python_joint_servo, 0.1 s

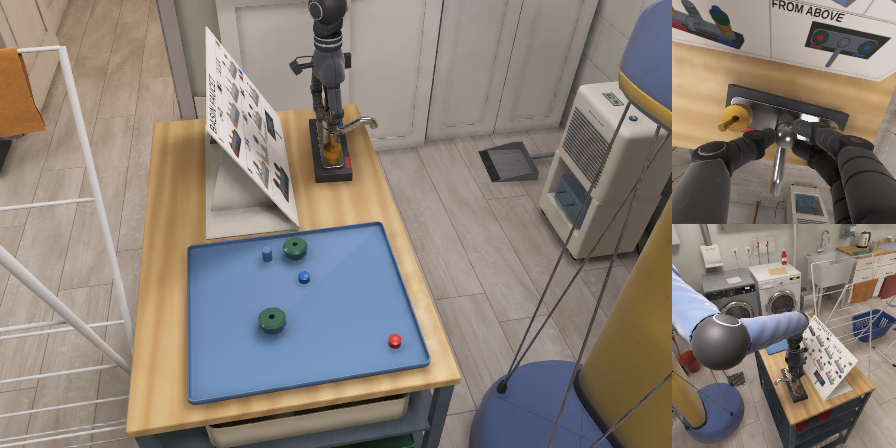R joints 94 82 -121 113 -65 -10 -148, 513 -600 101, -1 0 -100, -6 -100 0, 20, tips 0 -21 176, 15 20 177, -15 21 178. Torso joints 918. Camera 881 475 837, -25 -68 -69, -94 34 0
arm.servo_j([1.641, 1.429, -2.119, 1.973, -1.129, -0.177, -2.581])
arm.gripper.move(0.020)
arm.move_thumb(0.000, -0.021, 0.176)
arm.move_index(0.015, 0.020, 0.177)
arm.move_middle(-0.015, 0.021, 0.178)
torso.move(0.918)

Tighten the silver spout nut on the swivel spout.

arm.servo_j([1.619, 1.429, -2.095, 1.974, -1.132, -0.184, -2.187])
arm.gripper.move(0.003)
arm.move_thumb(0.000, -0.005, 0.169)
arm.move_index(0.015, 0.009, 0.173)
arm.move_middle(-0.015, 0.009, 0.173)
